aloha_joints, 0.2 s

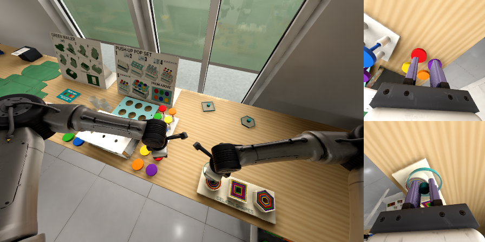R joints 93 35 -111 133 78 -75 38, 343 -113 90, 0 0 -100, 88 -48 0, 21. L joints 95 35 -109 124 84 -74 11, 400 111 102, 0 0 -100, -98 -21 0, 29. Torso joints 312. Base. Camera 229 7 628, 54 5 -84, 10 -100 0
[1.650, 0.604, -1.901, 2.158, 1.467, -1.297, 0.196, 0.30, 1.624, 0.611, -1.935, 2.326, 1.367, -1.302, 0.665, 0.23, 0.312, 0.000, 0.000, 0.000]

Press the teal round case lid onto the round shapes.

[1.650, 0.603, -1.900, 2.158, 1.467, -1.296, 0.197, 0.30, 1.599, 0.513, -1.914, 2.330, 1.355, -1.311, 0.727, 0.22, 0.312, 0.000, 0.000, 0.000]
